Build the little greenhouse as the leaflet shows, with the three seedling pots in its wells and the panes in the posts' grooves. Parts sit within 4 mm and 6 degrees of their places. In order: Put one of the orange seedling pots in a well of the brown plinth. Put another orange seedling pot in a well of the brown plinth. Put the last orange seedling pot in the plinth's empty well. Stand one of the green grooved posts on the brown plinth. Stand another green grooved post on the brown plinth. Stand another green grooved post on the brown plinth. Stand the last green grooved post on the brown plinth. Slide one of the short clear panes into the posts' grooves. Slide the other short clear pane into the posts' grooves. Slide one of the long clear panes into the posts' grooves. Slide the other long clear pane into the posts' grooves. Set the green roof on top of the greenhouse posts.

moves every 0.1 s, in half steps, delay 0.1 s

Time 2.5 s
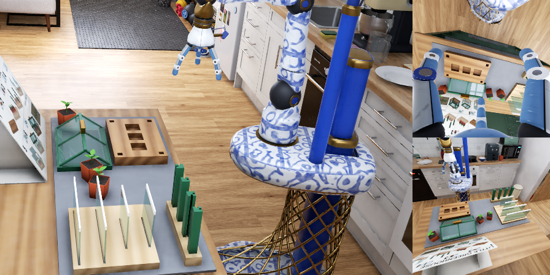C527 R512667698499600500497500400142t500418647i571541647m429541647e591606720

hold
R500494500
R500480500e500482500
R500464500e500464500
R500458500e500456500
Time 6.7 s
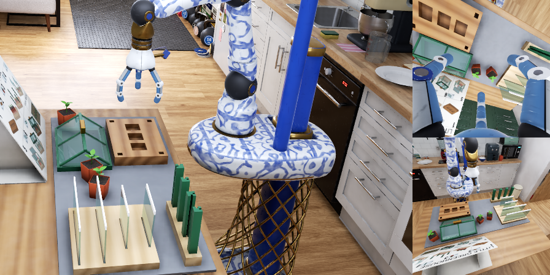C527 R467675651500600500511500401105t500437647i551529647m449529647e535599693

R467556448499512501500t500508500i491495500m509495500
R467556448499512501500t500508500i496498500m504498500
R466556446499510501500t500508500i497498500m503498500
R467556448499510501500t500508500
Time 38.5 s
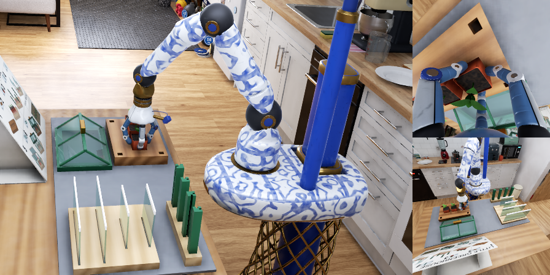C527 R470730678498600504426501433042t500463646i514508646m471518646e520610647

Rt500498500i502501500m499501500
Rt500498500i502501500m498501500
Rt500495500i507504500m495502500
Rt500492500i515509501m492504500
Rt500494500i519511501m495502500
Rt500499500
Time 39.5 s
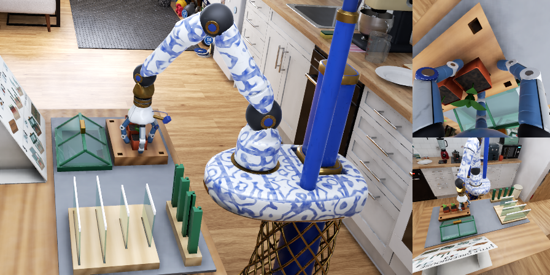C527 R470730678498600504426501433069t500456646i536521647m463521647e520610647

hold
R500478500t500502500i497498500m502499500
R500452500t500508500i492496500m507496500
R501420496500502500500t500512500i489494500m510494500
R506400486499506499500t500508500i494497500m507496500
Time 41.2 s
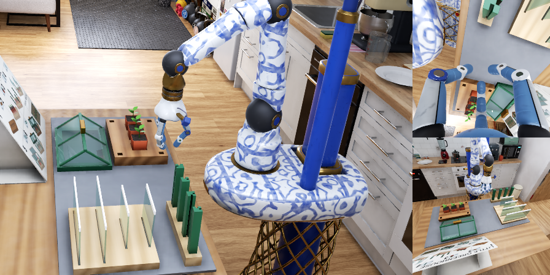C527 R495699623499600502400499503033t500474645i520511645m479512645e560596650

R538494416499532499500
R525496443497522497500
R513498470
hold
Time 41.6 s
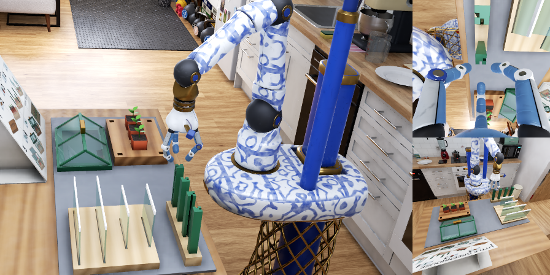C527 R502697605500600501404499527042t500471646i525514646m475514646e560596647

hold
hold
R499522501
R500548503499502501500
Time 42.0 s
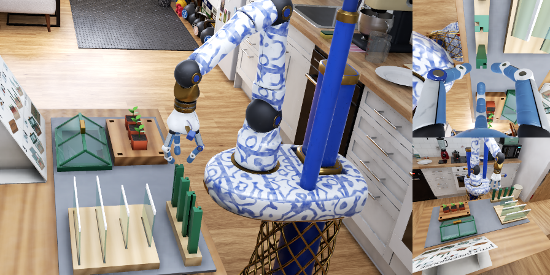C527 R503697604500600500404500528042t500471646i525514646m475514646e560596647

R499566501
R499570501497500500500t500502500i499499500m502500500
R499560501i498499500m502499500
R500540503t500505498i493496498m506497498
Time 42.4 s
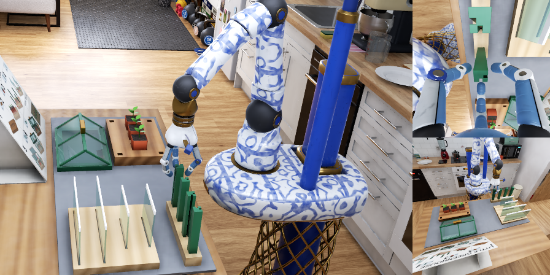C527 R502710604500600499404500529042t500471646i525514646m475514646e555597641

R501518501t500500501i501500500m499500500
Rt500503499i497499499m503498499
R500500500t500499501i501501501m499501501
Rt500502499i497499500m503499500
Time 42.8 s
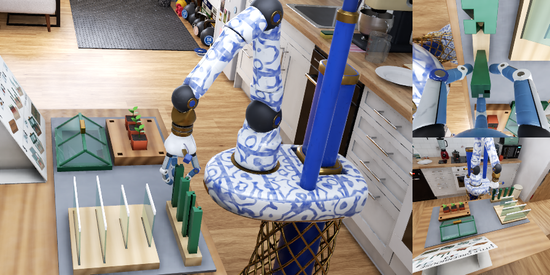C527 R502715604500600499404500529035t500475646i522513645m478513645e552598638

Rt500501500i501500501m499500501
Rt500504501i497498501m502498501
Rt500503501m502498501
Rt500504500i496498500m504498500
Rt500505500i495497500m504498500
Rt500505500m504498500
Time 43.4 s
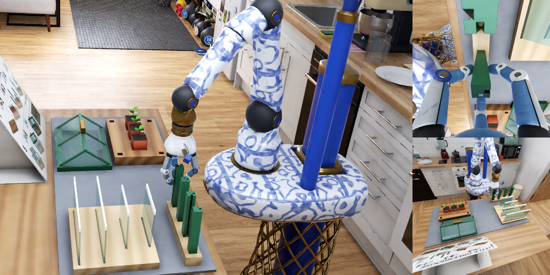C527 R502715604500600499404500529028t500478647i519511647m480511647e552598638

Rt500499500i500499500m504498500
Rt500499499i501500499m504498500
Rm504498500
Rm504498500
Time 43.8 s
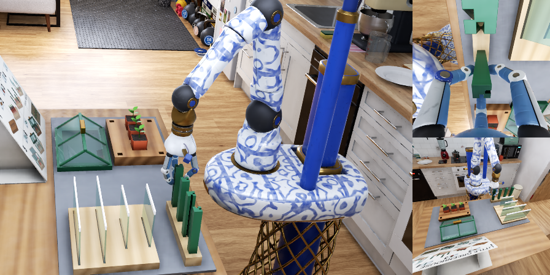C527 R502715604500600499404500529024t500479647i518511647m485509647e552598638

Rm504498500
Rm504497500
Rm504497500
Rm505497500
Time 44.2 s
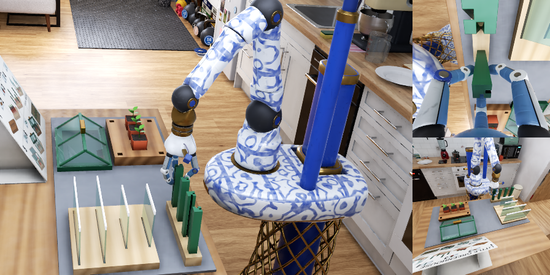C527 R502715604500600499404500529021t500479646i519511646m489506647e552598638

Rm505498500
Rm505497499
Rt500503500i496498499m504498498
Rt500506498i492495497m506496495
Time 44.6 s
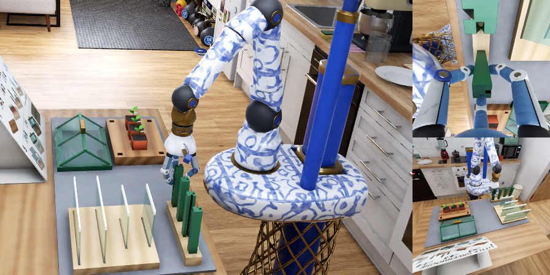C527 R502715604500600499404500529017t500479646i519511646m494503647e552598638

Rt500509497i489493495m509495494
hold
Rt500509496
Ri491493496m505497497
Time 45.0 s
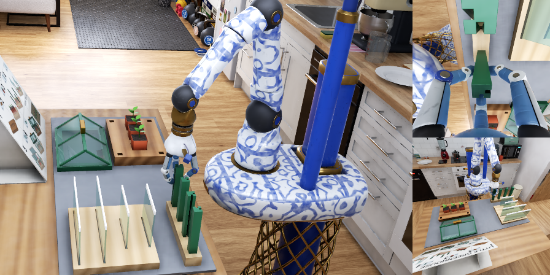C527 R502716604500600499404500529011t500481646i516511646m498501644e552598638

hold
Ri492492496
R500496500
R501484501
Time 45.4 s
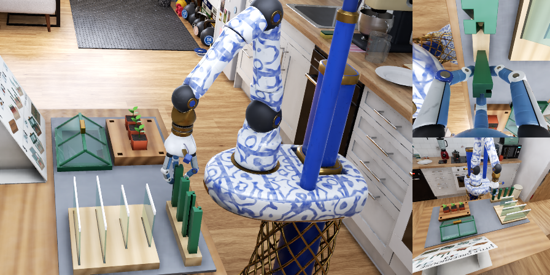C527 R502715604500600499404500529010t500482646i516511646m499501644e552598639

R500468503i492491495m504497497
R500450503
R500444506
R494456523
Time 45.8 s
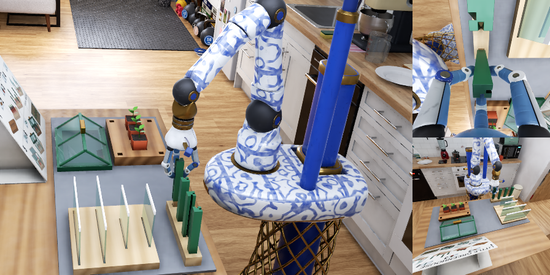C527 R503709605500600499404500529010t500481646i516511646m499501644e556597642

R490472547
R485484572i492490495m503498498
R482492589501498499500
R481496599
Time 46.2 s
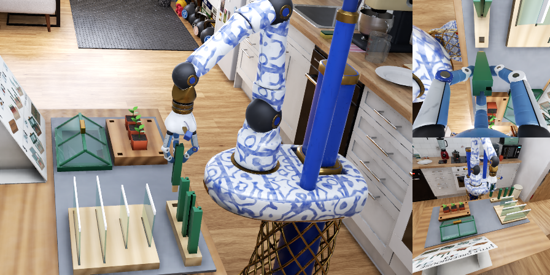C527 R501702614500600498404500529010t500481646i516510646m499501644e561596649

R482500598
R481500599501498501500
R481502599
R481504599503498500500
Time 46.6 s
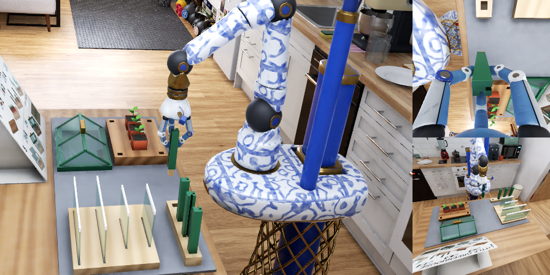C527 R497702636500600498404500527010t500481646i516510646m499501644e564596654

R481504599i493489495m502498499
R479504598
R479506598
R481506596503498500500
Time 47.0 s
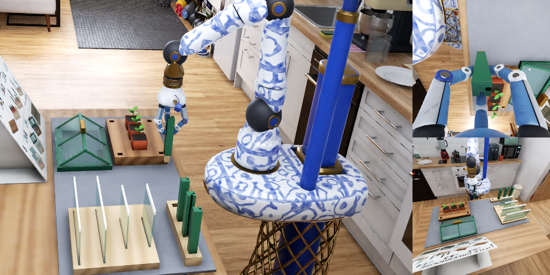C527 R492703660500600498404500526010t500481646i516510646m499501644e559596653

R482508589
R485510567
R489510542
R494506523e482502490
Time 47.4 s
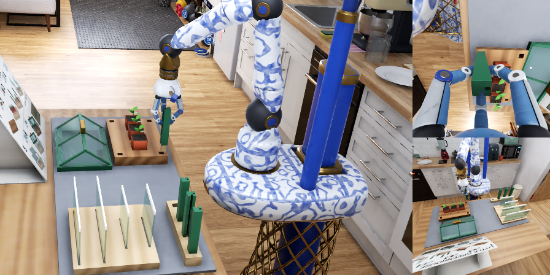C527 R489704675500600499403501525010t500481646i516510646m499500644e553597652

R499502507m501499499
hold
hold
R500500500497502500500
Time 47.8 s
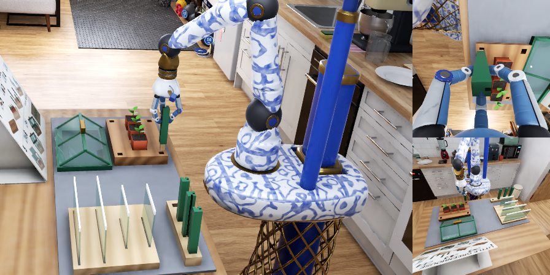C527 R489705678500600500403500525010t500481646i516510646m499501644e551597651

R499500501494504500500
R499502501493506501500
R499504501494506500500
R501504501
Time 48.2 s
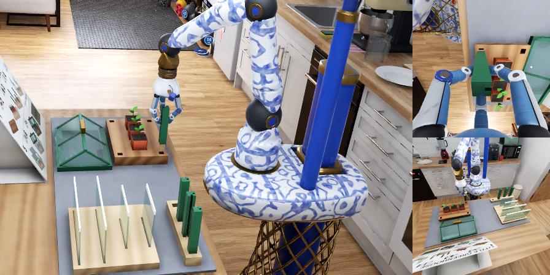C527 R488705678500600496404501528010t500481646i516510646m499501644e550598651

R500506500
R500506500
R500506500
hold
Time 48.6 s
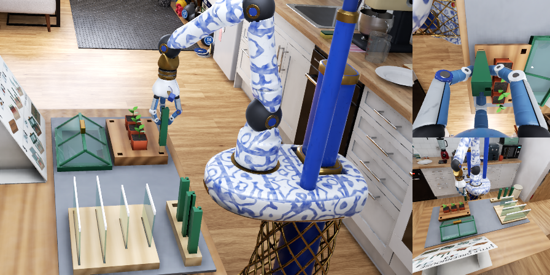C527 R489707678500600495404501529010t500481646i516510646m499501644e548598650

hold
hold
R500504500
R501510499
R501520499
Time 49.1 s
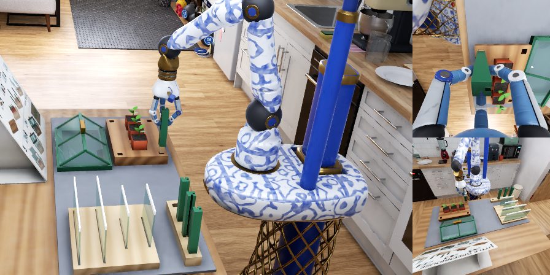C527 R489707678500600495404501529010t500481646i516510646m499501644e547598650

R500530500
R499530501
R500526500
hold
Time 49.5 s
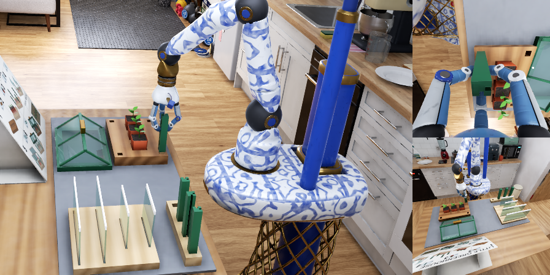C527 R489713678500600495404501529010t500481646i516510646m499501644e543599649

R501504501
hold
R500500500
Rt500507497i493493496m501500500
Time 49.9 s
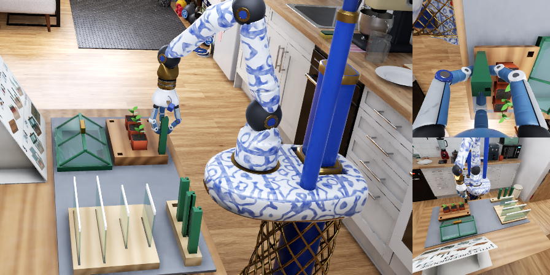C527 R489715678500600495404501529010t500481646i516510646m499501644e541600649

Rt500502499i498497499m501500500
Rt500499500i501500500m499500500
Rt500499500i501500500m499500500
Rt500498500i502501500m498501500
Rt500498500i502501500m497502500
Rt500494500i505502500m493504501
Rt500492500i507504500m485509501
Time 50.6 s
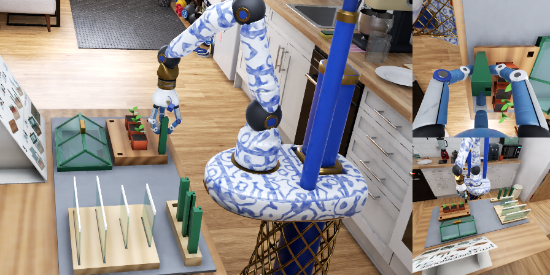C527 R489715678500600495404501529018t500477646i519512646m495503644e541600649

Rt500495500i505502500m483510502
Rt500499500i502501500
Rt500502500i499499500m492505501
hold
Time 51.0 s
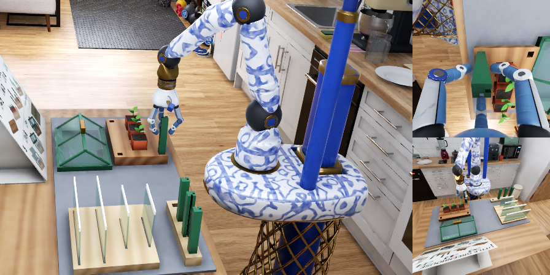C527 R489715678500600495404501529036t500473646i524514646m479512646e541600649

Rm498501500
hold
hold
R500478500t500497500i502501500m497502500
R499450499
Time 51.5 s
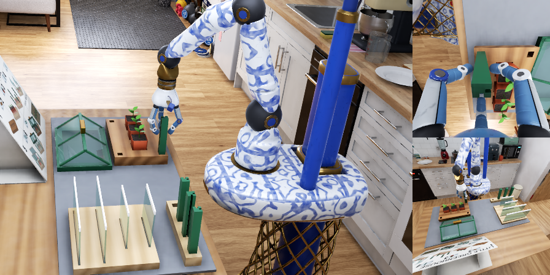C527 R489714678500600495404501529036t500474646i523513646m477513646e541600649

R499420499m498501500
R501406493
R506420472
R511446443501500499500
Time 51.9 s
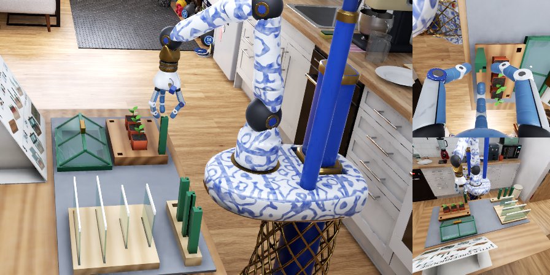C527 R489697677499600495404501529042t500471646i525514646m475514646e554597653

R518476411
R522496390
R526504380501498499500
R526508380
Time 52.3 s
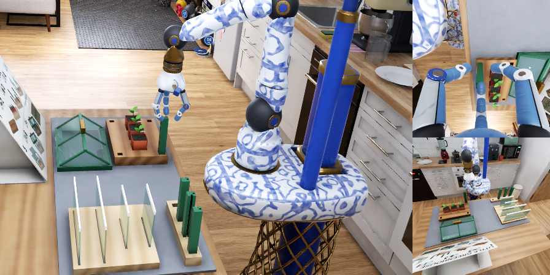C527 R493693657500600497404501529042t500471646i525514646m475514646e566596657

R525508378500500500500
R523506380
R525508378499500499500
R526508380499500499500
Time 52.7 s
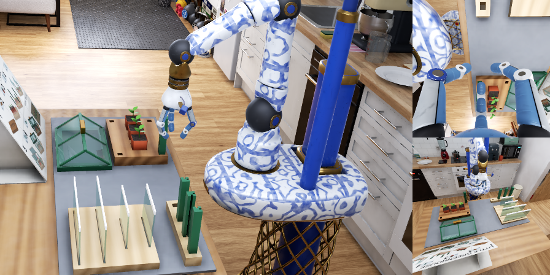C527 R498694631499600499404500529042t500471646i525514646m475514646e567596656

R526508377500500500500
R525508378
R525508378499498499500
R522508387
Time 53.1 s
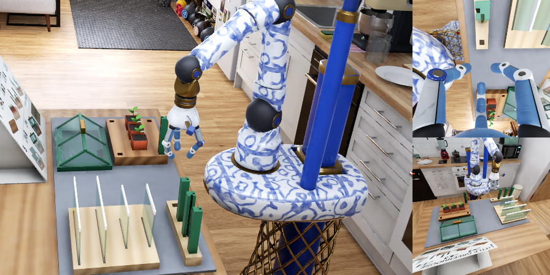C527 R503696605499600500404499529042t500471646i525514646m475514646e562596649

R519506409
R514504435
R507502467
R501502490500500500500
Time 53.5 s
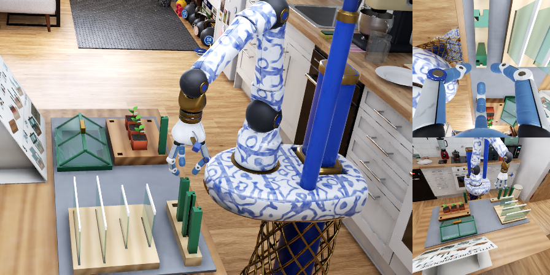C527 R507697587500600500404500528042t500471646i525514646m475514646e556597640

hold
hold
R500522500497500500500
R499546501
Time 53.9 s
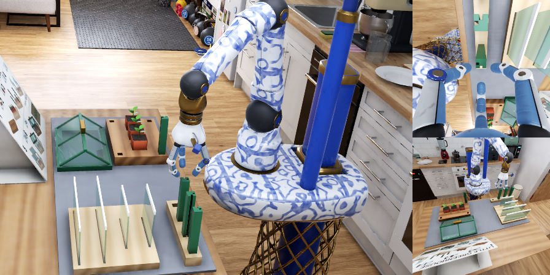C527 R507697587500600500404500528042t500471646i525514646m475514646e556597639

R499566501
R499572501497498500500t500502500i498499500m502499500
R501558501i497498499m503498499
R501538501t500505499i493496498m507496498
